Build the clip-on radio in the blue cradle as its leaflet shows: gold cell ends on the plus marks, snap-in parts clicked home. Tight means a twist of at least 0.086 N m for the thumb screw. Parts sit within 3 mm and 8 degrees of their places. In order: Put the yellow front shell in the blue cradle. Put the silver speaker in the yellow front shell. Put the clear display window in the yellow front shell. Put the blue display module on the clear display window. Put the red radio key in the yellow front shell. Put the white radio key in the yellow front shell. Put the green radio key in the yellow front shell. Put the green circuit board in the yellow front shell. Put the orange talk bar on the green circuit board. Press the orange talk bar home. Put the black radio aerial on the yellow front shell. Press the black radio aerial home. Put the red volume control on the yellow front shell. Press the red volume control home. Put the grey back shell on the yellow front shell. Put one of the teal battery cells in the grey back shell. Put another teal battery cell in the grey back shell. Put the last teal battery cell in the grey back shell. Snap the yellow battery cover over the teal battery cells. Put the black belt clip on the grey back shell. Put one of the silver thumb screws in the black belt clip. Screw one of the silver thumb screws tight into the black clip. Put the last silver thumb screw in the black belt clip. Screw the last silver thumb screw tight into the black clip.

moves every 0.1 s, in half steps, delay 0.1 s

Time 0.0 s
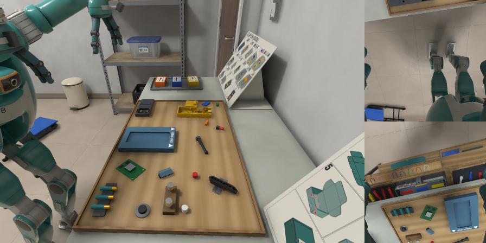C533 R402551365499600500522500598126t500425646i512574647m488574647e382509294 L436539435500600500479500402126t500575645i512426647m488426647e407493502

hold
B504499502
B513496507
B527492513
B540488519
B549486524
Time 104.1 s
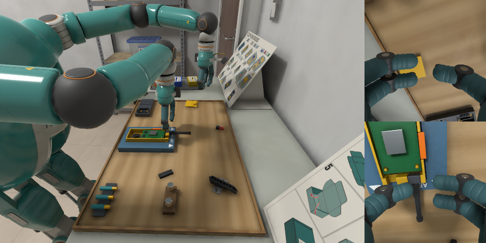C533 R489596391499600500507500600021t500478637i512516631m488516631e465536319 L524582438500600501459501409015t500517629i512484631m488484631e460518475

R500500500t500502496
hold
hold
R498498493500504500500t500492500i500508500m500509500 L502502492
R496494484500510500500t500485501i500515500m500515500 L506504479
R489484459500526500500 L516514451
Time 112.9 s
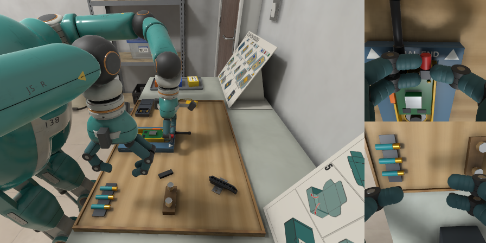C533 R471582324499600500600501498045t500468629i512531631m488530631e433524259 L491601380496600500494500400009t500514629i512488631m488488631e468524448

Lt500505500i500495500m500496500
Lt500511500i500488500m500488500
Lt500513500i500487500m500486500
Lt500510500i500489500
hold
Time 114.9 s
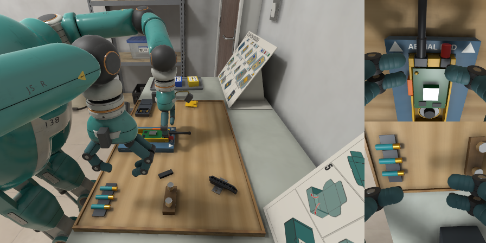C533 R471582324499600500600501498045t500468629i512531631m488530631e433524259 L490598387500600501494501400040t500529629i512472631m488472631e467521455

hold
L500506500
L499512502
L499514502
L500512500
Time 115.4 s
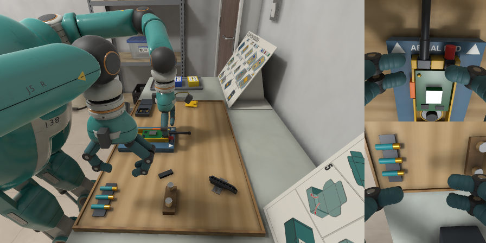C533 R471582324499600500600501498045t500468629i512531631m488530631e433524259 L490599387500600501494501400040t500529629i512472631m488472631e467522455

L500510500
L500510500
L500516500
L500522500
L499528502t500501502
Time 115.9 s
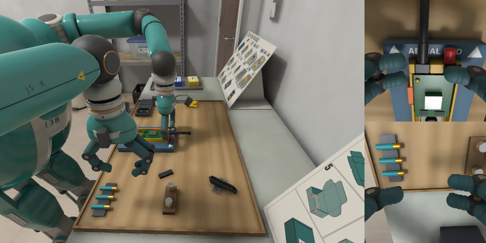C533 R470582324499600500600501498045t500468629i512531631m488530631e433524259 L490602387501600500494500400039t500528627i512472631m488472631e467523455

L501532504
L500532506t500503506
L500532508t500504507
Lt500505509
Lm500501499
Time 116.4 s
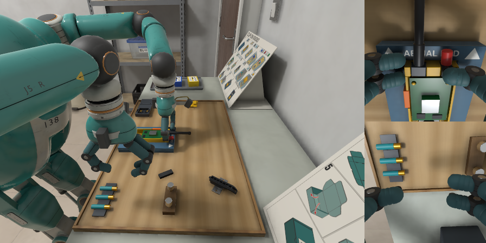C533 R470583324499600500600501498045t500468629i512531631m488530631e433524259 L490603386501600498493498400037t500526624i512472631m488471631e467524455

Lt500506510
L499528510t500507511
L499522510t500508511
L499512510t500509511
L500500508t500509510e500488492
L500490506t500509509
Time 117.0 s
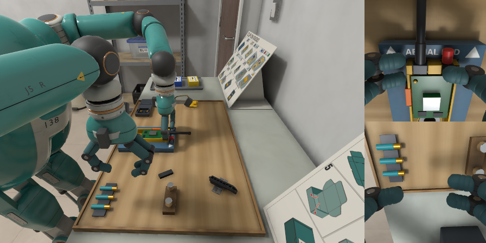C533 R470583324499600500600501498045t500468629i512531631m488530631e434525259 L490602387501600498493498400038t500527629i512472631m488472630e467524456

L499480502t500508506
L499470498
L499470498t500500498
L498478499t500495494
L500492500t500494494
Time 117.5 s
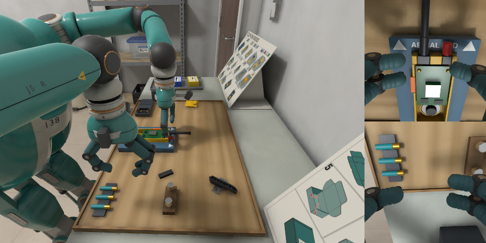C533 R471582324499600500600501498045t500468629i512531631m488530631e433524259 L490595387501600501494501400046t500536636i512472631m488472630e467519455

Lt500496495
hold
Lt500499499
L500500500
L500496500
L500494500
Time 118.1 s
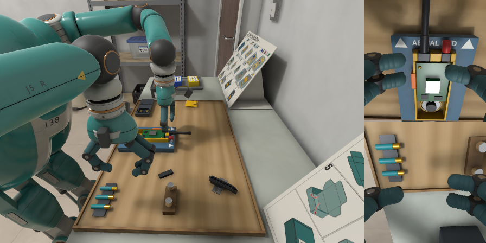C533 R471582324499600500600501498045t500468629i512531631m488530631e433524259 L490594387501600501494501400040t500529630i512472631m488472630e467519455

L500492500
L500492500
hold
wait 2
Lt500502502i500498502m500498503
Lt500510510i500489510m500489511
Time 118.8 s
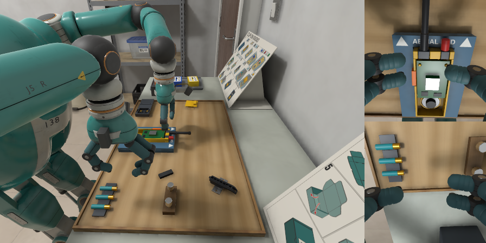C533 R471582324499600500600501498045t500468629i512531631m488530631e433524259 L490592387501600501494501400040t500529630i512472631m488472630e467518455

Lt500525516i500472516m500472516
Lt500539514i500465514m500465514
Li500470507m500470507
Lt500522500
Lt500510498i500489499m500490499
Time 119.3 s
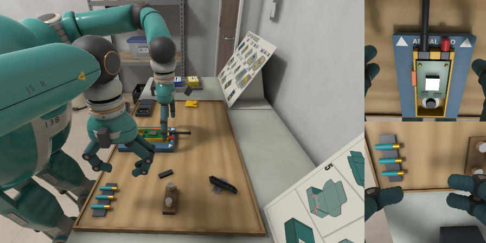C533 R471582324499600500600501498045t500468629i512531631m488530631e433524259 L490592387501600501494501400112t500565647i512437648m488436648e467518455

Li500494499
hold
L497498503500498500500t500491500i500509500m500508500
L495498509500492500500t500487500i500512500m500511500
L485494529500476500500t500488500i500511500m500511500
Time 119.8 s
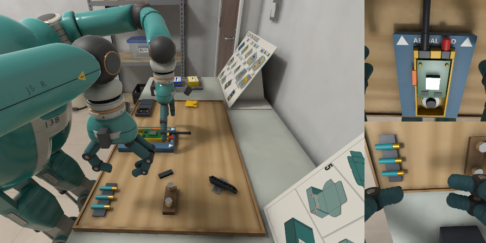C533 R471582324499600500600501498045t500468629i512531631m488530631e433524259 L490592388501600501495501400122t500570646i512431647m488431648e467518456

L472490554500454500500t500491499i500510499m500509499
L461486578500434500500t500494499i500510499m500510499
L451484596500420500500t500494500i500511500m500510500
L445486605500412500500t500494500i500512500m500511500e448468601
L444490609500408500500t500493500i500505500m500510500
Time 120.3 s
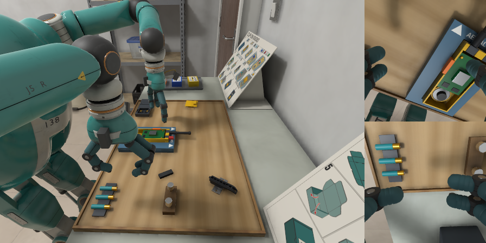C533 R471582324499600500600501498045t500468629i512531631m488530631e433524259 L480589406501600500548500412092t500557645i512448647m488447647e461513472

L446498607499408502500t500493500i500505500m500504500
L446512609501408502500t500492500i500504500m500504500
L448524600501416502500t500502500i500502500m500502500
L454532587500426500500t500499501i500505500m500506500
L467532563500444500500t500497500i500501500m500501500
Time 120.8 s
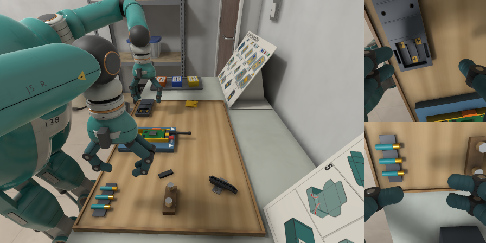C533 R471582324499600500600501498045t500468629i512531631m488530631e433524259 L465591434500600500597500475078t500550646i512455647m488455647e441510498

L481522536502468501500t500498500
L493512517501486502500t500496500i500502500m500502500
Li500499500m500499500
Lt500497500i500502500m500502500
Li500499500m500498500
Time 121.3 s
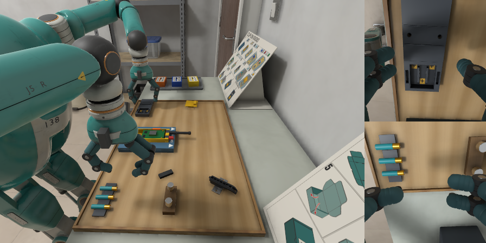C533 R471582324499600500600501498045t500468629i512531631m488530631e433524259 L461595441500600500600500497071t500546646i512457647m488457647e433511505

hold
L500506500
L500514500e505502497
L498522499e507502496
L500524500
L501524498
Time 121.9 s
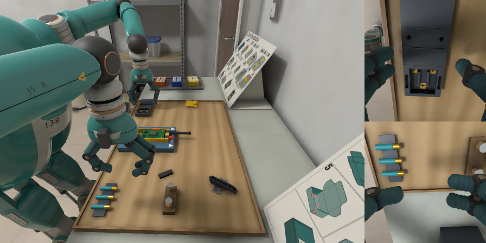C533 R471583324499600500600501498045t500468629i512531631m488530631e434525259 L460598441499600500600501497072t500545646i512456647m488456647e434512505

L500524500
L500520500
L500514500
hold
L500502500
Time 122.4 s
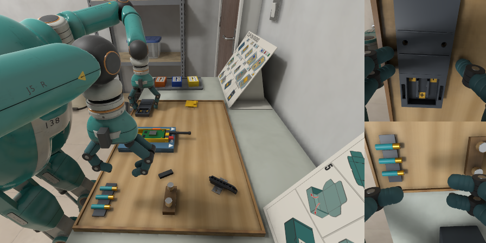C533 R471582324499600500600501498045t500468629i512531631m488530631e434525259 L461604441499600500600501497072t500545646i512456647m488456647e436514504

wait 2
Lt500496500i500505500m500505500
hold
Lt500495500i500505500
Lt500495500i500505500m500505500
Lt500495500i500505500m500505500
Lt500495500i500505500m500505500
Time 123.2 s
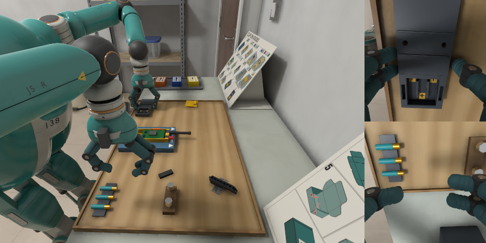C533 R471582324499600500600501498045t500468629i512531631m488530631e434525259 L461604441500600500600500497062t500540646i512461647m488461647e436515504

Lt500495500i500505500m500505500
Lt500500499i500501500m500505500
Lt500484497i500511498m500511498
Lt500469490i500523494m500523494
Lt500457482i500533490m500532490
Li500532490m500532490
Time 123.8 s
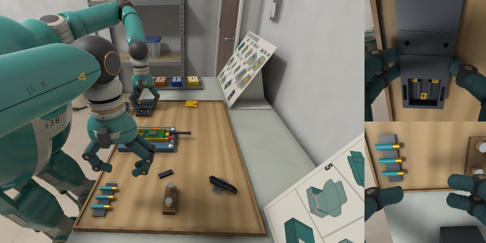C533 R471582324499600500600501498045t500468629i512531631m488530631e434525259 L461604441500600500600500497052t500535645i512466646m488466647e436515504

Lt500459482i500534489m500534489
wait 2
L500496500
L500492500
L501482496500502500500
L503472490500508500500
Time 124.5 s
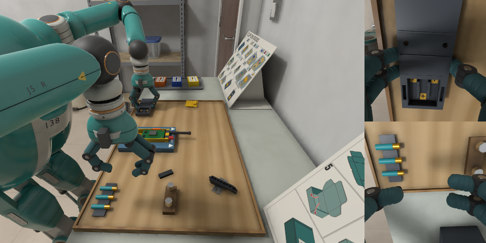C533 R471582324499600500600501498045t500468629i512531631m488530631e434525259 L461603441499600500600501497051t500534645i512466646m488466647e436514504

L507462469500526500500
L511460441500546500500
L517466411500568500500e567490434
L523476392500582500500e579492415
L525486384500590500500e578500402
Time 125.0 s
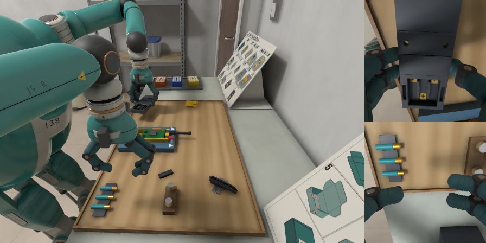C533 R471582324499600500600501498045t500468629i512531631m488530631e434525259 L463594429500600500593500464051t500534645i512466646m488466647e444511496

L524496382500592500500e572508396
L524500382500594500500e563512391
L523500384500592500500e552514392
L522498396500582500500e538512405
L517500413498570499500e525512420
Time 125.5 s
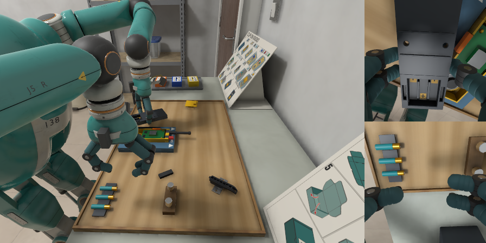C533 R471583324499600500600501498045t500468629i512531631m488530631e434524259 L470593398500600502534502406051t500534645i512466646m488466647e463513468

L512498445498546499500
L506500473498524499500
L503500490
hold
hold
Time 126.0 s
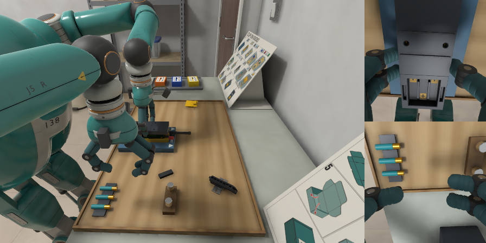C533 R471582324499600500600501498045t500468629i512531631m488530631e433524259 L473593384500600501497501400051t500534645i512466646m488466647e466515455

hold
L500506500501500498500
L500512500
L500516500
L500514500502500501500
L500510500
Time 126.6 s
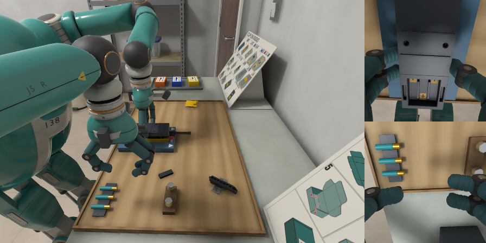C533 R471582324499600500600501498045t500468629i512531631m488530631e433524259 L474595384501600501497501400051t500534645i512466646m488466647e467516455

L500508500
hold
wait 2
L500504500
L500508500
L500516500
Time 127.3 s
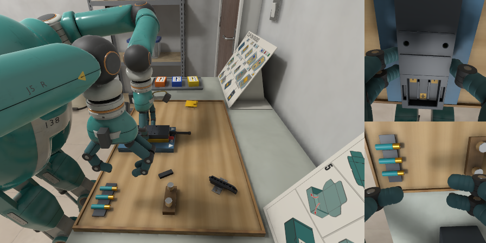C533 R471582324499600500600501498045t500468629i512531631m488530631e433524259 L474597384501600502497502400051t500534645i512466646m488466647e467517454

L500522500
L499528502
L499532502
L499534502
L499534502499500502500
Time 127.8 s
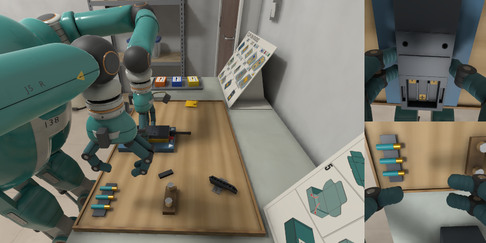C533 R470582324499600500600501498045t500468629i512531631m488530631e433524259 L474598384502600502497502400051t500533644i512465646m488465646e467518454

hold
L501534504
hold
L501532504
L501524504
L499516504
L499506504
L499498502
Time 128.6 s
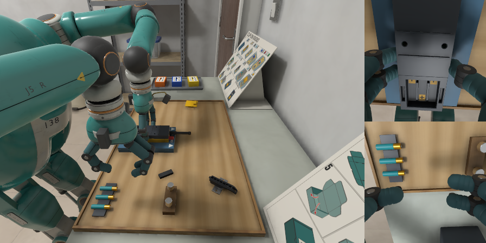C533 R470583324499600500600501498045t500468629i512531631m488530631e434525259 L474598384502600502497502400051t500532644i512464646m488465646e467518454

L499498502
hold
hold
hold
Lt500467488i500528493m500528492
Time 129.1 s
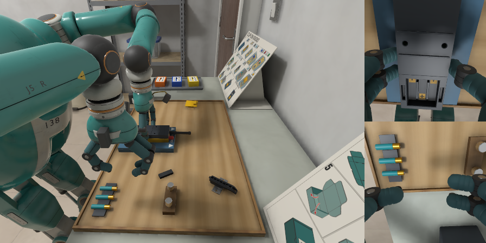C533 R471582324499600500600501498045t500468629i512531631m488530631e433524259 L474597384501600502497502400051t500533644i512465646m488465646e467518454

L499498502t500487497i500511498m500511498
Lt500501500i500499500m500499500
L500496500t500502500i500498500m500498500
L500494500t500502500i500497500m500497500
L500488500t500503500i500496500m500496500
L500480500t500506500i500495500m500495500
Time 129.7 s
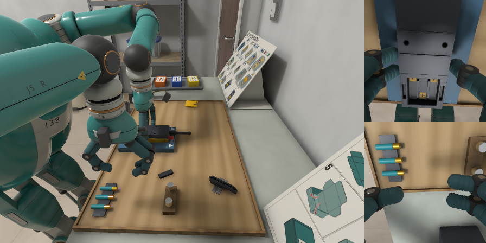C533 R471582324499600500600501498045t500468629i512531631m488530631e433524259 L474596384501600502497502400057t500536645i512462646m488462647e467517455

L500474500t500506501i500497500m500497500
L500478500
L500486500
L500494500
hold
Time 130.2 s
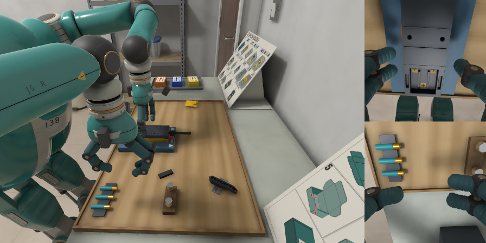C533 R471582324499600500600501498045t500468629i512531631m488530631e433524259 L474591384501600502497502400067t500543645i512459646m488459647e466515455

hold
R494504505 L505500506500496500500
R485508510 L510496515500490500500
R465520521 L524488540500474500500
R447534533 L539480566500458500500e482482555
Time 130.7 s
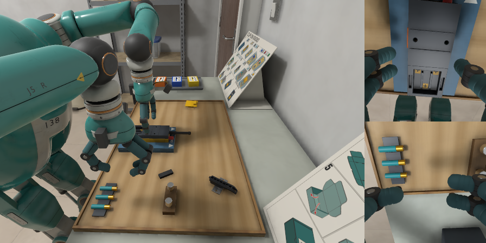C533 R468584325499600500600501498045t500468629i512531631m488530631e434525259 L475590387501600502503502400067t500543645i512459646m488459647e466514457

R439546539 L552476586500446500500e476480570
R442552535 L560472596500438500500e470482575
R460550524 L562476601499434502500e467486572
R480536513 L567476600500434500500
R490526505 L564490602500432500500
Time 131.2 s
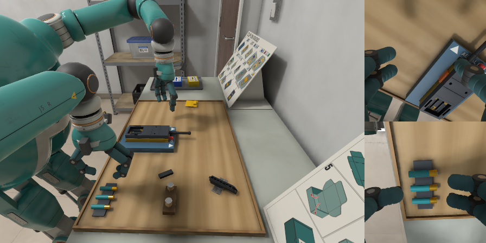C533 R455594333500600500600500498045t500468629i512531631m488530631e436531260 L488583409500600501549501413067t500543645i512459646m488459647e459510474

R498514501 L564498604500432500500
L566500604500432500500
L563500599501436498500
L555502589501442498500
L547502574501452498500
